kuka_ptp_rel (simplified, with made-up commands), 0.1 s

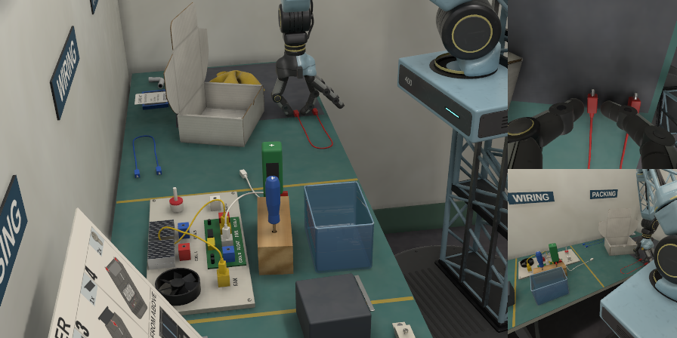R joints 24 40 -33 130 55 26 86, 357 -381 23, 0 1 -100, -99 15 0, 21, tips 0 -23 175, 30 124 157, 0 21 178, -30 124 157. Torso joints 508. Base. Camera 1009 1405 893, -24 -84 -49, -95 30 -5

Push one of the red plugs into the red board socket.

GRIP(20.4)
SET_middle({middle_x 0.0, middle_y -1.0, middle_z 0.2})
